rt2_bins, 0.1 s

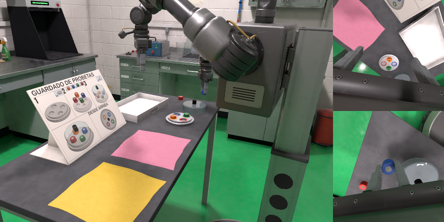R 424 -480 92, 1 0 -100, -76 65 -1, 29. L 544 23 311, 1 0 -100, 68 -73 1, 110. Base. Camera -119 960 532, 46 -82 -36, -87 -50 3

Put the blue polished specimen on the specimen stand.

0 130 147 133 128 128 128 212 128 128 128 128 128 128 0 128 128 128
